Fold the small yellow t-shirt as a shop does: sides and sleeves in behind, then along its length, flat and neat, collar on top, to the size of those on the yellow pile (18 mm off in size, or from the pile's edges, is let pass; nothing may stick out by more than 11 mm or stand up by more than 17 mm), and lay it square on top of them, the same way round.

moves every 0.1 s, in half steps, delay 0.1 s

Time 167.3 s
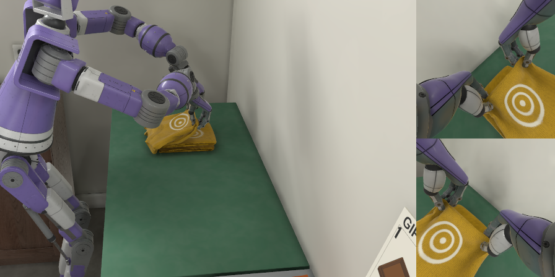C530 R496721654479598501591519537002t515541623i520558626m504558626r487551622e461665572 L491721689480598495403481515001t520460624i521442626m504445625r487451622e413642725

R519518503501500503500 L518518505499500502500
R519518503501500503500 L518520505499500502500
R517518502499500502500 L516518504501500503500
R517516502499500502500 L516516504501500503500
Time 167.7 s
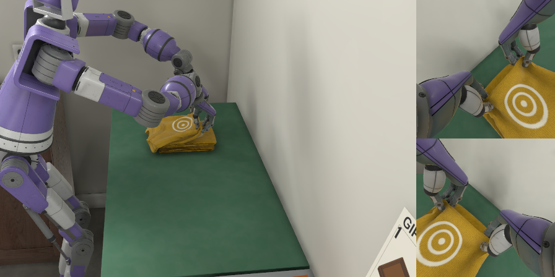C530 R500725655477597501590521537002t515541623i520558626m504558626r487551622e461666575 L494725690478597494403479515001t520460624i521442626m504445625r487451622e417645721

R514516503499500502500 L514516503499500502500
R514514503 L514514503499500502500
R513514502499500502500 L513514502
R511512501 L512512504
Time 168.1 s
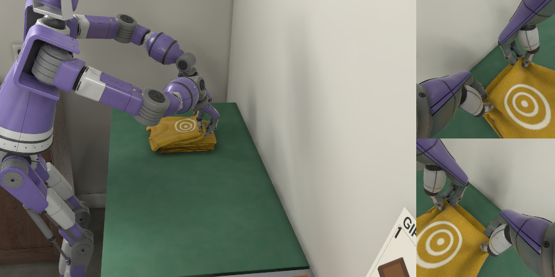C530 R503728655476597500590522537002t515540623i520558626m504558626r487551622e460667578 L497728690476597494404477515001t520460624i521442626m504445625r487451622e420648718

R506506501
L504502502i499519493
hold
hold
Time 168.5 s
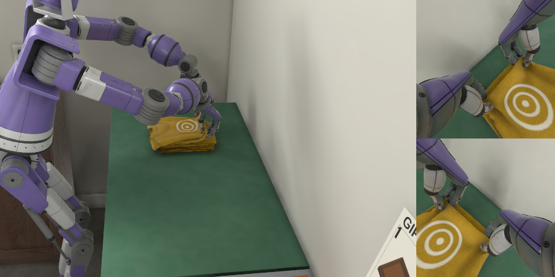C530 R505730656475597500590523537002t515540623i520558626m504558626r487551622e460667580 L499730690476597494404477515001t520460624i520442627m504446625r487451622e421650716

Lm501507497
L499500502499500502500
R504502502 L504502502
R508504502 L507504504t498476489i500519492r500501500
R512504504 L509506505
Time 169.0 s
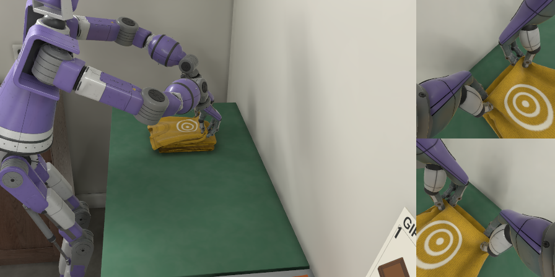C530 R505730656475597500590523537002t515540623i520558626m504558626r487551622e460667580 L499730691475597494404477515001t520460624i520442627m504446625r487451622e421650715

R512506504 L511506505501500498500
R513506505 L513506505
R513508505501500498500 L515506505501500498500
R516508504502500496500 L514508503502500496500
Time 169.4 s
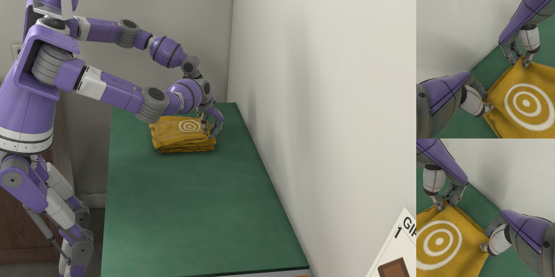C530 R508731657475597500590523537002t515540623i520558626m504558626r487551622e460667582 L502731692476597494404477515001t520460624i521442627m504446625r487452622e422652713

R514510503 L513510505
R513508505500502496500 L513510505502500496500
R512508504500502496500 L513508502502500496500
R511508501500500496500 L512506504500500496500
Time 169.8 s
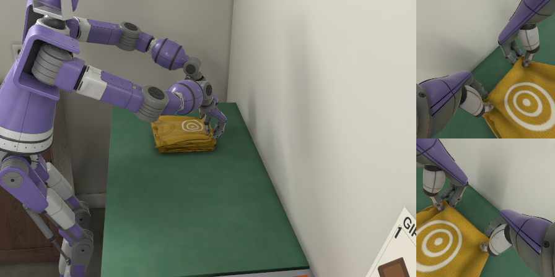C530 R511733658478597501591520537002t515541623i520558626m504558626r487551622e459667585 L505733692478597495403479515001t520460624i521442627m504446625r487452622e424653711

R509506500 L510506503500500496500
R504504500501500498500
R502502501501500498500
hold
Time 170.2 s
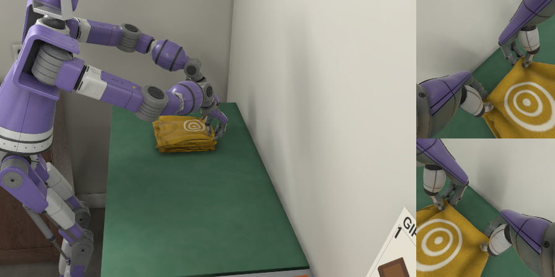C530 R512734658479598502591519537002t515541623i520558626m504558626r487551622e459667586 L506734693480598495403481515001t520460624i521442627m504445626r487452622e424655709

hold
hold
R506500501t503521491i500484494r501500499 L504502500t498477490i499518493r500499500
R508500502t502513495i500489496m500494497r500502500 L507502499t497485494i499513495m500504497r500497500
R508498502t501498500i500499499m500501499r500508500 L507502499t495501499i500501498m500496499r500492500
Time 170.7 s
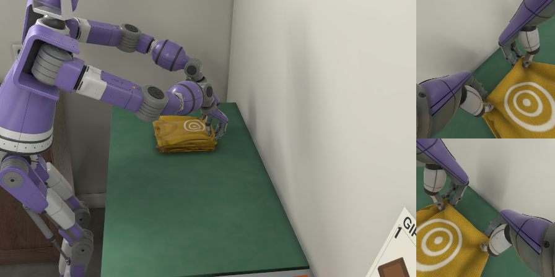C530 R513734658480598502591518537003t515540623i521558626m504558626r487552622e459667586 L507733692480598495403481515002t520460624i521442627m504445626r487451622e425655709

R507500504t500494501i500501499 L507502499t495503501i500501499m500498500r500492500
R507500504t500488501i500507499m500507499r501511499 L506502501t495510501i500495499m500493500r501492499
R505500503t499493501i500503500m500503499r500504500 L504500500t495506500i500498499m500496500r500494500
R505498503t500489500i500507500m500507499r500507500 L505500498t496511500i500492499m500492500r500491500
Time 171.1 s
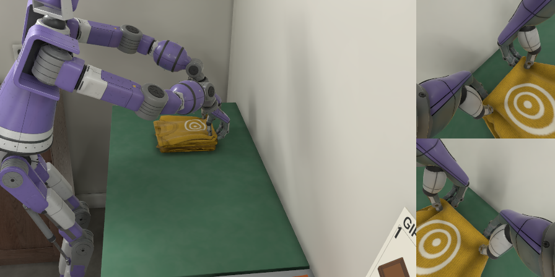C530 R514734658480598502591518537015t515532624i521562625m504562625r488562621e459667588 L508734692480598495403481515013t517467625i521439626m504439625r488442621e426655707

R505498503t500493500i500503500m500503500r500503500 L507498499t497505500i500498500m500498500r500496501
R505500503t500490500i500506500m500506500r500507500 L505500498t498510499i500494500m500495500r500493500
R505500503t500498500i500503500m500503500r500504500 L505500498t499506499i500498500m500498500r500496500
Rt500497500i500505500m500506500r500506500 L507500499t500509499i500493500m500493500r500492500
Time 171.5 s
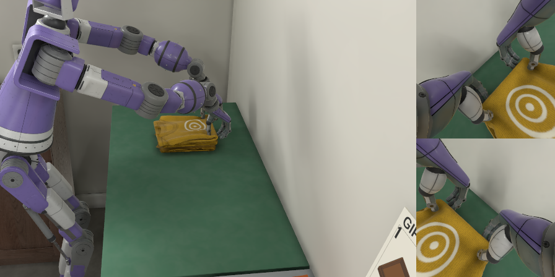C530 R515734659480598501591518537031t515522624i521568625m504568625r487568622e459666589 L509734692480598495403481515028t513476624i521433625m504434625r488434622e427656706

R505498503t500499500 L507498499t502501500i500497500m500496500r500496500
R505498503t500497500i500505500m500505500r500505500 L505498498t502502501i500494500m500493500r500494500
R505498503 L505498498r500496500
R505500503t500496500i500505500m500504500r500505500 L506500501t501504501i500494500m500494500r500494500
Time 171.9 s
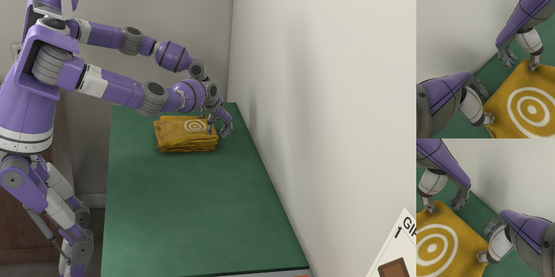C530 R516733659480598502591518537038t515520624i521573625m504574625r487574622e459666591 L511733692480598495403481515038t515481624i521427625m504427625r488427622e428656704

R505500503 L504500500t500503500
Rt500497500 L503500499m500498500
R502496501 L503498499
R503488499499500497500 L503488499501498498500
